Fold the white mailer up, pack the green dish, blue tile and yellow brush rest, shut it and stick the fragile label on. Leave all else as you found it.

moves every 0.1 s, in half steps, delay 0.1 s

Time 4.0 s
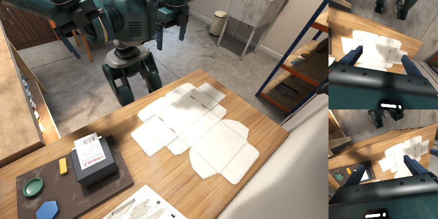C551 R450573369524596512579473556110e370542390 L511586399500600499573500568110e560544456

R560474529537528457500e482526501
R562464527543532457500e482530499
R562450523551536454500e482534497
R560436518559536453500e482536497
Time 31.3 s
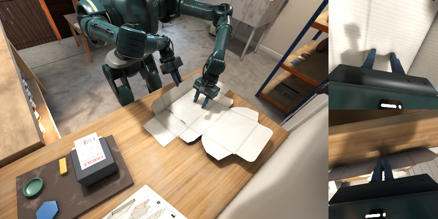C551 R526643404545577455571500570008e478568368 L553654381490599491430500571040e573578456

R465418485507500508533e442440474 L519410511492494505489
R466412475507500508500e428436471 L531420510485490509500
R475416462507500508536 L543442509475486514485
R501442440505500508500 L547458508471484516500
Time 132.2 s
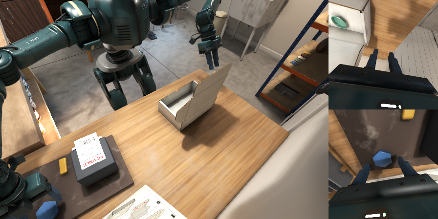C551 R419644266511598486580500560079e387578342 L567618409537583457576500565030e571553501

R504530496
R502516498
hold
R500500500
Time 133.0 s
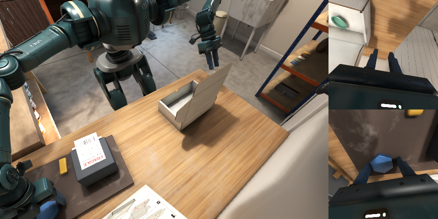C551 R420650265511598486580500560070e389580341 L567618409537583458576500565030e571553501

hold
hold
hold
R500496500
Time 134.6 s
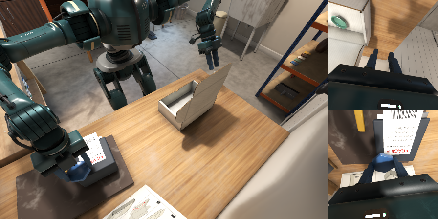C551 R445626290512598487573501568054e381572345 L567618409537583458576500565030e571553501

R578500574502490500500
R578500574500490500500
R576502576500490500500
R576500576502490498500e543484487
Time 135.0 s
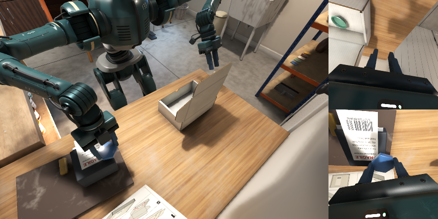C551 R462626307512598488568501574054e386570343 L567618408537583458576500565030e571553501

R576500576502490498500e547478488
R578500576500490500500
R578500576500488500500
R576500576502488498500
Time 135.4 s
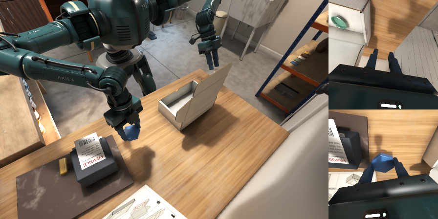C551 R479626324513599489562501579054e397566340 L567618409537583458576500565030e571553501

R576500574502490498500e570482495
R576498576500490498500e578480498
R576498576500490500500e580484502
R576500576500490500500e583490506
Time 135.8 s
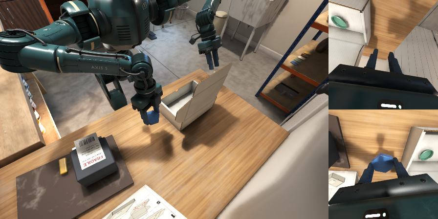C551 R496626341514598490555500583054e413562339 L567618409537583458576500565030e571553501

R576500576500490498500e585490512
R576500576502490498500e586490518
R576500576502490500500e588494523
R576500576500490500500e588496529
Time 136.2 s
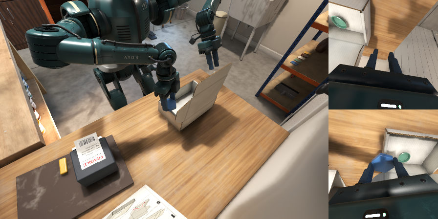C551 R513626358515599492549500587054e432560341 L567618409537583458576500565030e571553501

R576500576500490498500e585498534
R576504576500490498500e583504538
R574512575e582510544
R567520569500496500500e576514546
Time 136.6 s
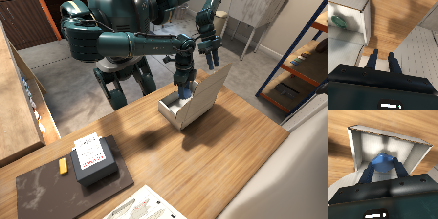C551 R530627374515599492543500590054e452559349 L567618409537583458576500565030e571553501

R554520556e559514540
R537514539502500498500e538512527
R517508519
R506502504
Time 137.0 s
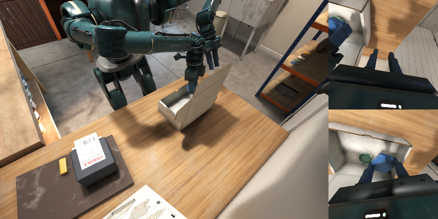C551 R541631385516599493542500591054e466563358 L567618409537583458576500565030e571553501

hold
hold
R498516500
R498534500
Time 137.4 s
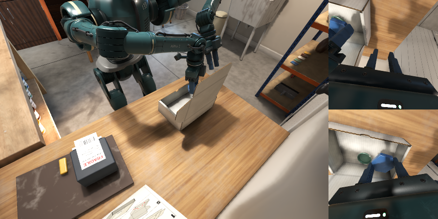C551 R541631385516598493542500591054e466563358 L567618409537583457576500565030e571553501

R500556500
R500570500
R500564500e508528501
R500550500
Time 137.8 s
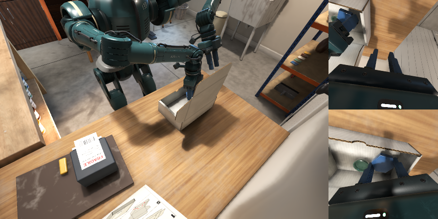C551 R541645385516599493542500591054e468569358 L567618409537583458576500565030e571553501

R500536502
R498528502500500500513
R500514500
hold
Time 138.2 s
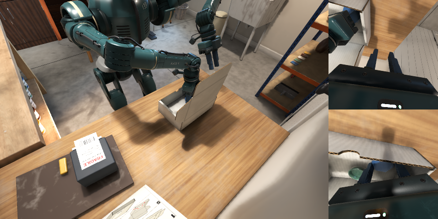C551 R541652385516599493542500591062e469574359 L567618409537583458576500565030e571553501

hold
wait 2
R498480500
R494456498
R490428499
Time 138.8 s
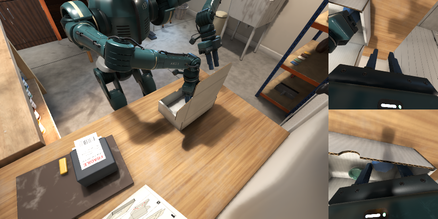C551 R541651385516599493542500591067e469573358 L567618409537583458576500565030e571553501

R486410495e477448492
R475408488500496500500e467440488
R460418475500492502503e452452478
R441448458500488504500e437474463
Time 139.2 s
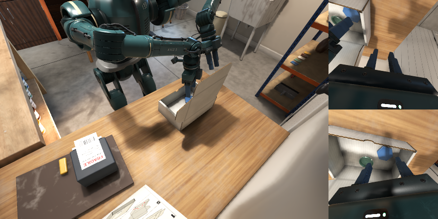C551 R537633384516598493541500591067e463562356 L567618409537583457576500565030e571553501

R424478446500482504500e422490454
R417494440498480504500e414498454
R415500438498480506500e415504460
R415502438500480506500e411508465
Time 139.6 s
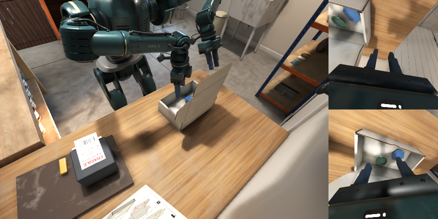C551 R522625373515599495529501596070e447559347 L567618409536583457576500565030e571553501

R415502438500480506504e410510471
R415500438498478506500e410510479
R415500438498478506500e409510485
R415502438500480506500e409514491
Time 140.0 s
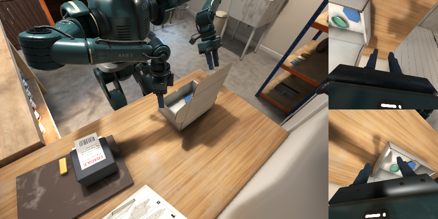C551 R503625360512599497513502599074e426561340 L567618409536583457576500565030e571553501

R417500438500480506503e411516497
R415500438500480506500e414518503
R415500438498478506500e418516508
R415500438498478506500
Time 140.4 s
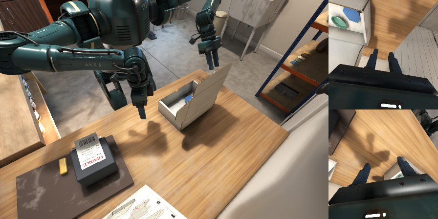C551 R484625346509600499497502600077e405564339 L567618409536583457576500565030e571553501

R415500438500480506503
R415500438500480506500
R415500438498480506500
R415500438498480506500
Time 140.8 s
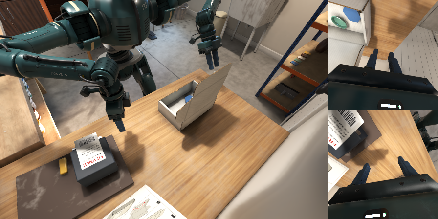C551 R465626333506600500480501598080e388569342 L567618409537583457576500565030e571553501

R415500438500480506503
R415500440500478506500e454512524
R415502440498480504500
R415506440498484504500
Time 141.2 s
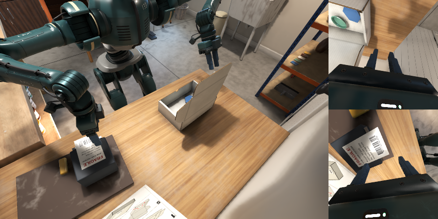C551 R446626319502600500465500594083e376574348 L567618408537583457576500565030e571553501

R417512440500486504500
R419522440500490504500
R426530445
R441526458
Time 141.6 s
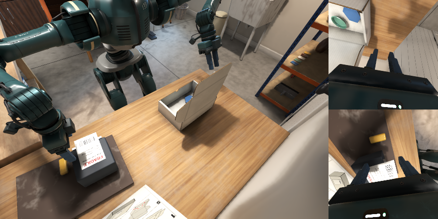C551 R427629306501600500455500589083e369578352 L567618409537583457576500565030e571553501

R460518471
R481510485
hold
R500500500
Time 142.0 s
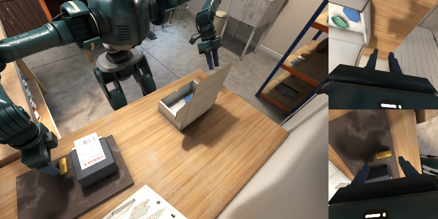C551 R418633299500600500455500589083e367579353 L567618409537583457576500565030e571553501

hold
R500502500
R500514500
R498528502500498500497
R498540502
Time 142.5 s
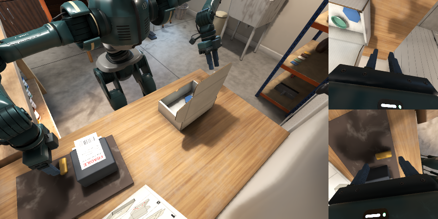C551 R418635299500600500455500589083e367579353 L567618409537583457576500565030e571553501

R498548502
R498548502
R498544500
R500536500
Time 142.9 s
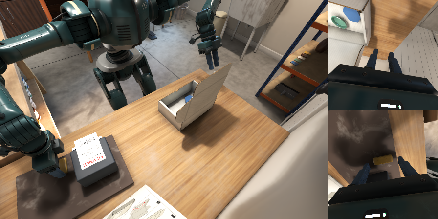C551 R417645299500600500454500589080e367581353 L567618409537583458576500565030e571553501

R500528500
R500516500
hold
hold
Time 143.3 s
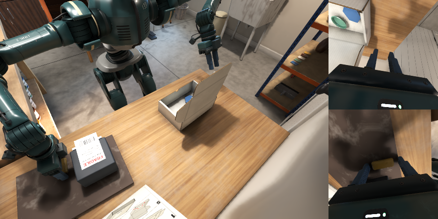C551 R417651299500600500454500589080e367581353 L567618409537583458576500565030e571553501

hold
R500500500500500500464
hold
hold
hold
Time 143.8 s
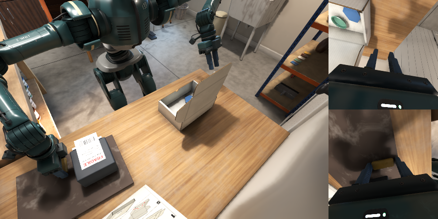C551 R417650299500600500454500589062e367581353 L567618409537583458576500565030e571553501

hold
hold
R500488500
R502470502
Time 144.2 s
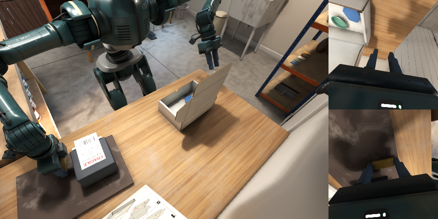C551 R417650300500600500454500589059e367581353 L567618409537583458576500565030e571553501

R506444504
R508418505
R521412514500506500500
R542424529500514500500
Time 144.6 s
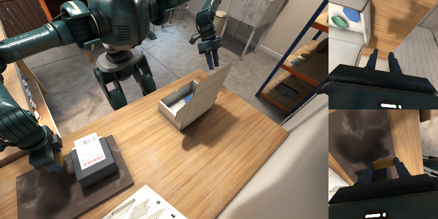C551 R419636301500600499455501589059e366580354 L567618409537583458576500565030e571553501

R561448543500522500500e519480489
R576476552500530500500e525478484
R583494558500534500500e531480480
R583500560500536498500
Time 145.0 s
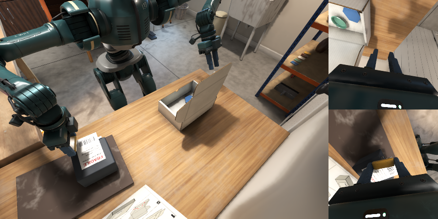C551 R433627311500600499472501596059e370577351 L567618409537583458576500565030e571553501

R583502560502536498500
R583502558502536498500
R585500558500536498500
R583500558500536498500e560476475
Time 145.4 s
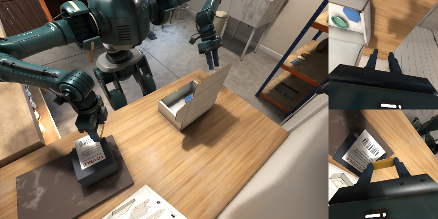C551 R452627324500600500500500600059e379573346 L567618408537583458576500565030e571553501

R581500558500536498500e563470479
R579500558500538498500
R581500558500538498500
R581500558500536498500
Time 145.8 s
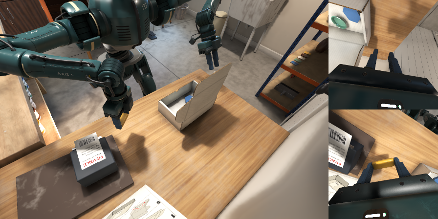C551 R469627337500600500528500596059e393567341 L567618409537583458576500565030e571553501

R581500558500536500500
R583500558502536500500e588478495
R583500560502536498500e590476503
R583500560500536498500
